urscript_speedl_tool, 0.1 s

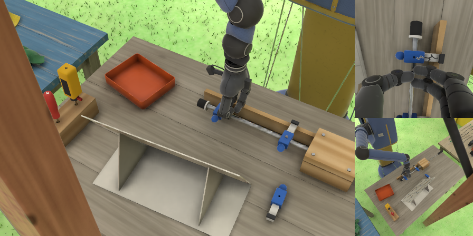R 129 965 843, 1 100 0, 53 -1 85, 0, tips 0 -11 158, 15 8 160, -15 5 159. Camera 1043, -3 76 65, 100 4 0

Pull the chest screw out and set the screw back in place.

speedl(in_tool([0.005, 0.005, 0.005, 0.00, 0.00, 0.00]), a=5)
rq_move(255)
set_thumb([0.000, 0.000, 0.000])
set_index([0.000, 0.000, 0.000])
set_middle([0.000, 0.000, 0.000])
